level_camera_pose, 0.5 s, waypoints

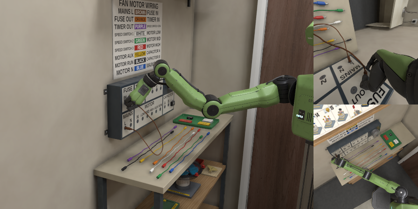R -114 370 1402, -57 53 63, -36 53 -77, 10, tips 18 29 106, 18 64 108, 7 43 73, -10 40 65. Base. Camera 647, 1 25 97, 100 -2 0
R472593601443553563464553423010t500500500i500500500m500500500r500500500 B500500500

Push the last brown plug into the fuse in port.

R472592601443553563464553423009m500500501
